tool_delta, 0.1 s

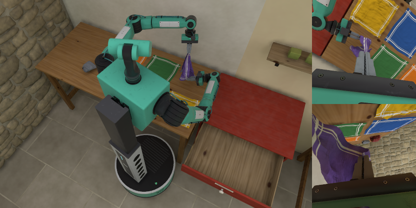R 206 1440 1104, -90 35 25, -26 1 -96, 2. L 189 1182 1148, 0 96 -28, -100 2 7, 2. Base. Camera 2385, -3 85 52, 100 4 0

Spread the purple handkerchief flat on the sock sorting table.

R497496481505508501504 L490510499507504490498 B500500500
